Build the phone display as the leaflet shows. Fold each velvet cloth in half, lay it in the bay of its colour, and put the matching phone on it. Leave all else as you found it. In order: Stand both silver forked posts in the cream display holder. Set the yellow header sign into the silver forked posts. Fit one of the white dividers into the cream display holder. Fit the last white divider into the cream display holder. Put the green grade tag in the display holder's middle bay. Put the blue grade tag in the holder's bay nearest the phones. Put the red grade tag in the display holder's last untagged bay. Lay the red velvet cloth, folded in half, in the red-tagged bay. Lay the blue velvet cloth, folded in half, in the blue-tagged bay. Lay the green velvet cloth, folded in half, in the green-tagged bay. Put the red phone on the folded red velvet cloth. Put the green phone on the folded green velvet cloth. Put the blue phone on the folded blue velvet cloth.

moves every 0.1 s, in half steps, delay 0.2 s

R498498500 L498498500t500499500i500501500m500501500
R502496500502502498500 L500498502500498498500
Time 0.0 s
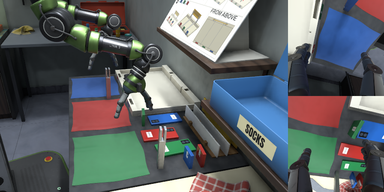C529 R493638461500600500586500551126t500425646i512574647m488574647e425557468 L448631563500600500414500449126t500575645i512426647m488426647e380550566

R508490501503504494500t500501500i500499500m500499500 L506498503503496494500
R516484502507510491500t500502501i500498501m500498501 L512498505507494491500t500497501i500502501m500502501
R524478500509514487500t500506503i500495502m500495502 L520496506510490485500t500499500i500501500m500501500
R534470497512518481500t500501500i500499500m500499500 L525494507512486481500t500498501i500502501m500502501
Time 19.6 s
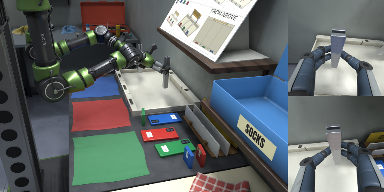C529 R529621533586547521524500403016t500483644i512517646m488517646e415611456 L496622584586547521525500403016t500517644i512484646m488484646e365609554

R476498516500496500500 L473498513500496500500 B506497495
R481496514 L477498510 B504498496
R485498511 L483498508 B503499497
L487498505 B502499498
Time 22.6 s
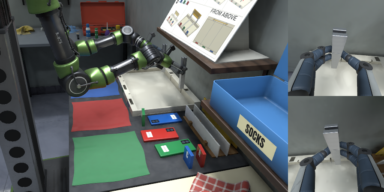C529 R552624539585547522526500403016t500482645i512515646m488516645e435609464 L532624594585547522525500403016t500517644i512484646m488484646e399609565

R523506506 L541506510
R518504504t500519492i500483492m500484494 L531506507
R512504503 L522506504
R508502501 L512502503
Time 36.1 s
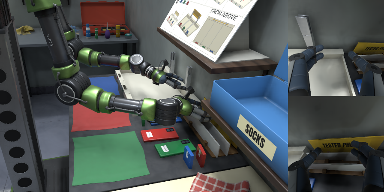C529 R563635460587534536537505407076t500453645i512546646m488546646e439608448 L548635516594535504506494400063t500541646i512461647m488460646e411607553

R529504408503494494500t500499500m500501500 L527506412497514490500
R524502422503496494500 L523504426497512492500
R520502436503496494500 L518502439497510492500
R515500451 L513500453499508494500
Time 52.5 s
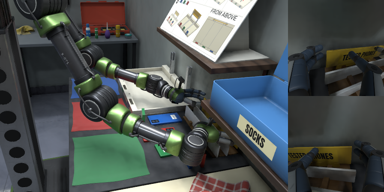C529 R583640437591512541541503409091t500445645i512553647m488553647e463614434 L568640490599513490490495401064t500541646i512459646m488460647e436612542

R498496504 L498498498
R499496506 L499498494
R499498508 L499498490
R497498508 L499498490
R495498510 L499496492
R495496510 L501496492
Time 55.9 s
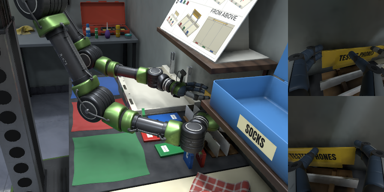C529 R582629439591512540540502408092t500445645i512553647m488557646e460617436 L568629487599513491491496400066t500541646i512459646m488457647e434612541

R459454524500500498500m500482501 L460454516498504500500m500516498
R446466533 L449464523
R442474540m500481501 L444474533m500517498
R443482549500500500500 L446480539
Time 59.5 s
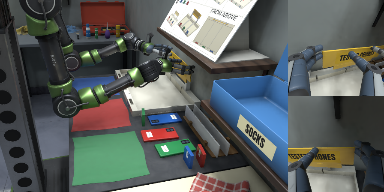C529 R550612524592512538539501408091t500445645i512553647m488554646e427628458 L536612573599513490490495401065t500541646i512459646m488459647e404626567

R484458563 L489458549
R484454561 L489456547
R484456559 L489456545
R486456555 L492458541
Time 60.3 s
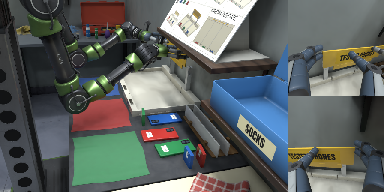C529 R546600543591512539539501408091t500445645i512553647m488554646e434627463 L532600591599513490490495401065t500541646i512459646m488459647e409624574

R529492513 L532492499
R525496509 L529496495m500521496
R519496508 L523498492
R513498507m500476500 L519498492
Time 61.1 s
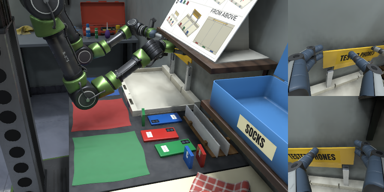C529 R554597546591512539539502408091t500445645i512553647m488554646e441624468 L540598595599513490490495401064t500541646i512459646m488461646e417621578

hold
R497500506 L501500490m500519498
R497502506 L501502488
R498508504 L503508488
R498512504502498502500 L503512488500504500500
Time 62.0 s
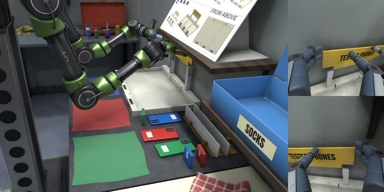C529 R555599546591512539539502408091t500445645i512553647m488554646e441624468 L541600595599513489490496401065t500541646i512459646m488459647e417621578

R500512504 L503512488
R497508506502498502500 L501508490
L501504490
hold
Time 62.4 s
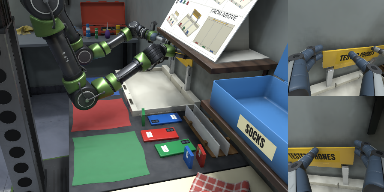C529 R555602546591512539539502408091t500445645i512553647m488554647e441625467 L541602595598514490490496401065t500541646i512459646m488459647e417621577

R495500506502498500500m500476500
Lm500520497
hold
hold
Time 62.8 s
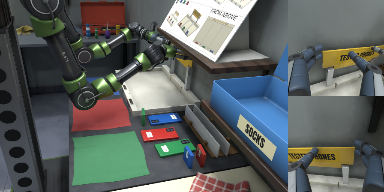C529 R555603546591513539539503408091t500445645i512553647m488554647e440625467 L542603595598515490490496401065t500541646i512459646m488459647e417621577

L499500490
R495500506 L497502490
R495502506 L497504490
L499506490
L499504490
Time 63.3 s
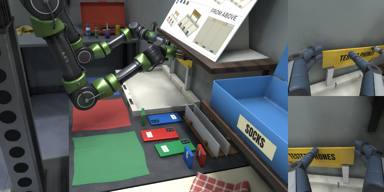C529 R555603546591513539539503408091t500445645i512553647m488554647e440625467 L541603595598515490490496401065t500541646i512459646m488459647e416621577

R497500506
hold
hold
hold
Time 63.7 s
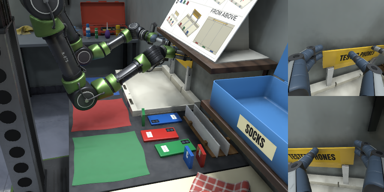C529 R555604546591513539539503408091t500445645i512553647m488554647e440625467 L541604595598515490490496401065t500541646i512459646m488459647e416622577

R495498506
R495500506 L501500490
R495502506 L501502490m500521497
R495504506 L501504490
L499504490
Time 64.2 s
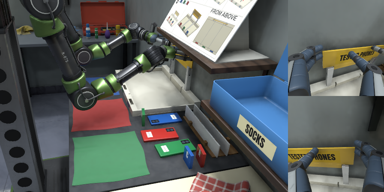C529 R555604546591513539539503408091t500445645i512553647m488554647e440625467 L541604595598515490490496401065t500541646i512459646m488459647e416622577

R495504506 L499504490
hold
hold
hold
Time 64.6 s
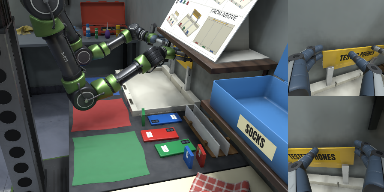C529 R555605546591513539539503408091t500445645i512553647m488554647e440625467 L541605595598515490490496401065t500541646i512459646m488459647e416622577

hold
R495502506 L501502492m500521496
R495506506 L501506492
R495512506 L501512490
R497518506 L499518490m500520497
R495522506 L499524490
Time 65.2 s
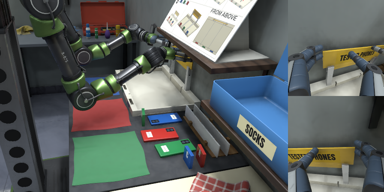C529 R555606546591513539539503408091t500445645i512553647m488554647e440625467 L541606595598515490490496401064t500541646i512459646m488460646e416622577

R495526506 L499526490
R495528508 L501526490m500519497
R495526506 L501526490
R495522506 L501524490m500519498
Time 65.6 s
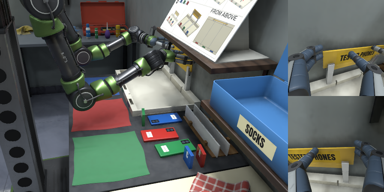C529 R555609546591513539539503408091t500445645i512553647m488554647e439625466 L541609595598514490490496401064t500541646i512459646m488460646e415622576

R495520506 L499520490
R495516506m500475499 L499518490
R495512506 L499514490
R497510506 L499512490
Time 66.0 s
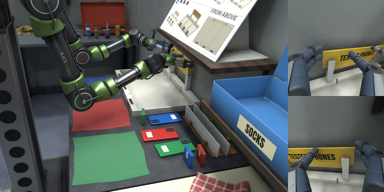C529 R555613546591513539539503408091t500445645i512553647m488554647e438625466 L541614595598514490490496401064t500541646i512459646m488460646e414622576

R497508506 L499508490
hold
L501506490
hold
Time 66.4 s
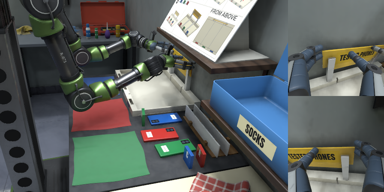C529 R555615546591512539539503408091t500445645i512553647m488553646e438625466 L541615595598514490490496401065t500541646i512459646m488459646e414623576

Rm500476500
hold
Rm500477500
R496502504 L501502494
R498500500 L498502500
R498498496 L497500506
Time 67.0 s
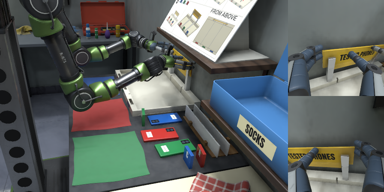C529 R555615546591512539539502408091t500445645i512553647m488553647e438625466 L541616595598514490490497401065t500541646i512459646m488459646e414622576

R501498492 L495498510m500520497
R497498488m500480499 L493498511
R494498483m500483499 L489498511m500514498
R476500476t500502500i500499500m500495499 L475500510m500510499
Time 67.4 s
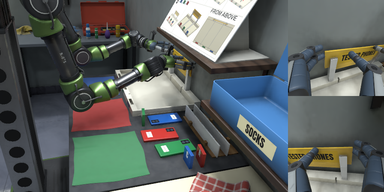C529 R556615544591513539539502408088t500445645i512553647m488547647e438626465 L541615596598514489490496401061t500541646i512459646m488466646e414622576

R453502465t500506500i500496500m500499499 L457502508m500506499
R440506454500502504500t500511501i500492501m500498500 L445504507m500502500
R443512442499504512500t500519500i500485500m500492500 L441502506m500492501
R460518436496508522500t500516499m500491500 L447506511502502502500t500502500i500498501m500485502
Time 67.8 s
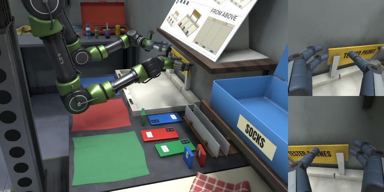C529 R551616540591513540540503408080t500449645i512551647m488542646e434627463 L537616598598514489489496401057t500541646i512459646m488475645e412623577

R483526430495512530500t500498499i500501499m500505500 L456512516503504508500i500498500m500485501
R497528427494518536500t500492500m500508500 L463516524503506512500t500504500i500496500m500488500
R503530428494520538500i500504500m500507500 L469520529504506517500m500493500
R505528430494524538500t500499500i500498500m500501500 L471520533506508519500t500505500i500496500m500493500
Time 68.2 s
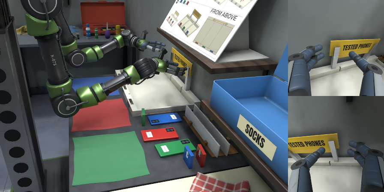C529 R545619530590525535535506406063t500460645i512542647m488539647e426628458 L528617600598517488488496401066t500543646i512458647m488461647e407624575

R505526432494526538500t500502500i500496500m500498500 L471522533506508519500i500497500
R507526432494528538500t500504500i500495500m500496500 L470522535506508519500t500505500i500495500m500495500
R507524434496528536500i500498500m500497500 L472522535506508519500
R508522437497530534500t500509499i500494499m500493499 L475520534506508519500t500504500i500496500m500496500
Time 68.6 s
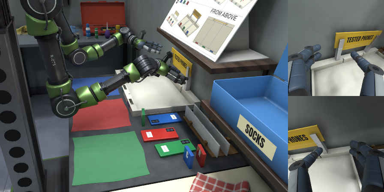C529 R546625518586545522521509403067t500457645i512542646m488542647e425628457 L523621606595527484484498401077t500548646i512454647m488453647e408624578

R508522439497532532500t500502500i500498500m500498500 L475518530506506519500
R510520441499532532500t500508499i500493499m500494499 L477516526504506517500t500503500i500497500m500497500
R510518441499534530500t500500501i500498501m500499501 L482512520505504513500
R512516443499536528500t500503500i500498500m500498500 L484510517503504510500t500502500i500498500m500498500
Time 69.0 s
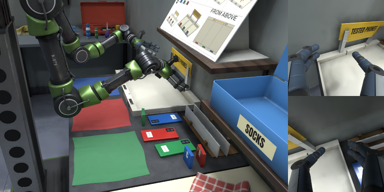C529 R547629507578562507502510400057t500463645i512538646m488537646e428628458 L519625612591537481480499402085t500552646i512449647m488449647e410623582

R512518445499536526500t500506499i500495500m500495500 L489508513
R512516445501538526500t500501500i500499500m500499500 L491504509501502506500
R514516445502538524500t500504500i500496500m500496500 L496502504
R513514447504538522500t500500501m500498500
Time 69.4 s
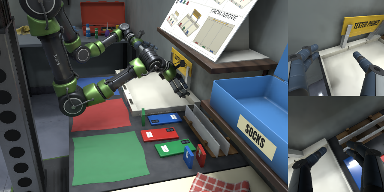C529 R549633498567574493480508402047t500468645i512533646m488533646e432627459 L517627615588542480478500402089t500554646i512448647m488448647e411622584

R513512447504540522500t500503500
R513512447504540520500t500501500i500497500m500498500
R515510449502542518500t500503500m500497500
R515510449502542516500t500501500i500497500
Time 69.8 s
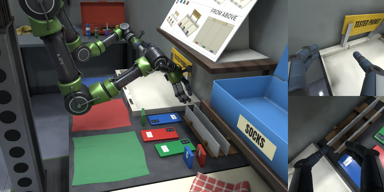C529 R551636489553583481458506409044t500470645i512531646m488531646e438626460 L517628615588544480478500403089t500554646i512448647m488448647e411621584

R515510451505542515500t500503500m500498500
R515510451505542513500t500508498i500494499m500495499
R517508451505542513500t500501500i500499500m500499500
R517508451505542511500t500505499i500496499m500495499
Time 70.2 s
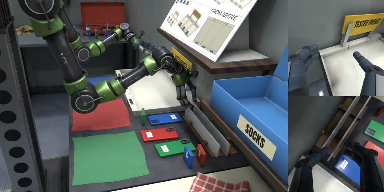C529 R554638480539588472437503422038t500473645i512528646m488528646e444625461 L517628615588544480478500403089t500554646i512448647m488448647e411621584

R517506451507544509500t500499501i500500501m500500501
R517508453507544509500t500504500i500497500m500497500
R517506453505544507500t500500501i500500501m500500501
R515508455506542505500t500504499i500497499m500496499
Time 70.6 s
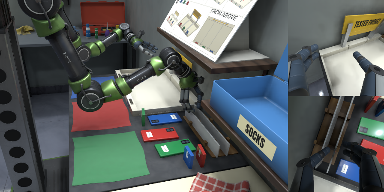C529 R556639472526591467420501440031t500476645i512525646m488525646e449623462 L517628615588544480478500403089t500554646i512448647m488448647e411621584

R514506459506540503500t500499500i500498500m500498500
R512504465504534502500t500502500
R511502469504528500500t500504499i500497499m500497499
R509502475502522500500t500500501i500500501m500500501
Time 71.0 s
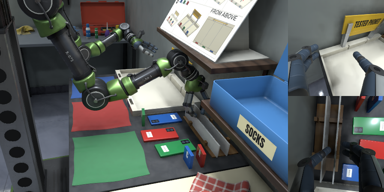C529 R559641465515593466408500461027t500478645i512523646m488522646e454621462 L517628615588544480478500403089t500554646i512448647m488448647e411621584

R506502480502518500500t500502500i500498500m500497500
R503500488502512500500t500499500i500501500m500500501
R501500494t500498500i500499500
hold
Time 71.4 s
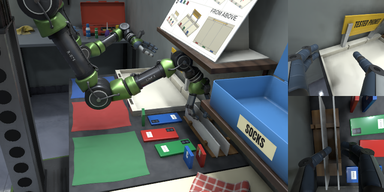C529 R560641461510593465404500473024t500480645i512521646m488521646e457619461 L517628615588544480478500403089t500554646i512448647m488448647e411621584

Rt500498501
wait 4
R498500498 L498498498
hold
hold
R498504496
R501508494t500501500m500499500
R501516492
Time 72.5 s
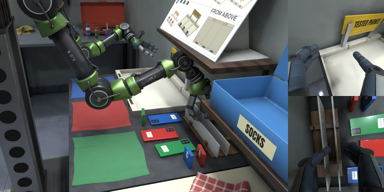C529 R560642460509593466403500475026t500478646i512521646m488521647e458619461 L517628615588544480478500403089t500554646i512448647m488448647e411621584

R501520492
R499524490
R501526490 L498498498
R501524490
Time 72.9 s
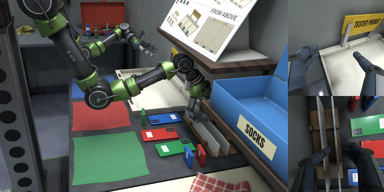C529 R561644459509593466403500475025t500478646i512521646m488520647e457620461 L517628615588544480478500403089t500554646i512448647m488448647e411621584

R501522492
R501518492498500500500
R499512494
R498506496
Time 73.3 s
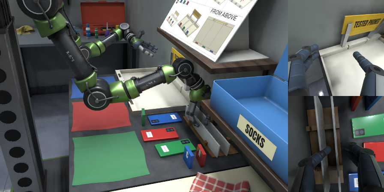C529 R561648458509593466403500475025t500479646i512521646m488520647e457620460 L517628615588544480478500403089t500554646i512448647m488448647e411621584

hold
hold
hold
Rt500505500i500496500m500495500
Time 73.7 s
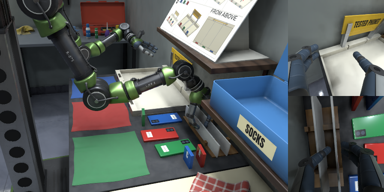C529 R561650457509593465403500475025t500479646i512521646m488520647e456620460 L517628615588544480478500403089t500554646i512448647m488448647e411621584

hold
Rt500505500i500496500m500494500
Rt500505500i500496500m500494500
Rt500505500i500496500m500494500
Rt500505500i500496500m500494500
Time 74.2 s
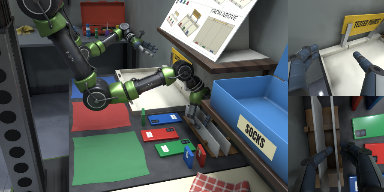C529 R561650457509593465403500475015t500484646i512517646m488515647e456620460 L517628615588544480478500403089t500554646i512448647m488448647e411621584

Rt500505500i500496500m500494500
Rt500505500i500495500m500494500
Rt500501499m500499499
Rt500500499i500495500
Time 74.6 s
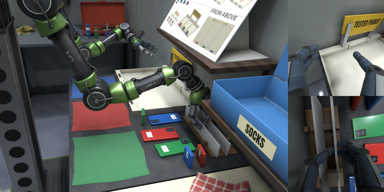C529 R561650457509593465403500475004t500489646i512512646m488509647e456620460 L517628615588544480478500403089t500554646i512448647m488448647e411621584

Ri500495500
Rt500502499i500500499m500498499
Rt500508497i500497498m500494498
Rt500513494i500493496m500490496
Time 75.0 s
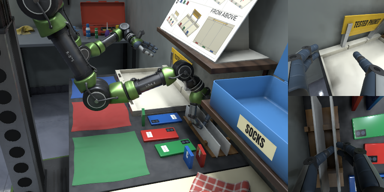C529 R561650457509593465403500475003t500488646i512508647m488509647e456620460 L517628615588544480478500403089t500554646i512448647m488448647e411621584

Rt500515493i500489496m500488495
Rm500488495
Ri500490496
Ri500490495m500488495
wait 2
R498494500
R498490500
R498484500
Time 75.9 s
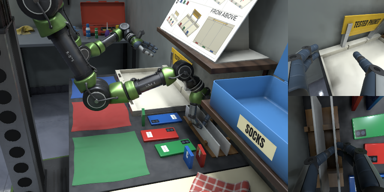C529 R561650457509593465403500475000t500491645i512508646m488508646e456620460 L517628615588544480478500403089t500554646i512448647m488448647e411621584

R498480500
R498478500
R498476500
R500476500
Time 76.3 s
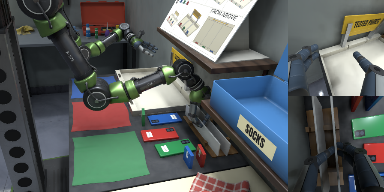C529 R561648457509593465403500475000t500491645i512508646m488508646e456620460 L517628615588544480478500403089t500554646i512448647m488448647e411621584

R500478498
R498484498
hold
hold
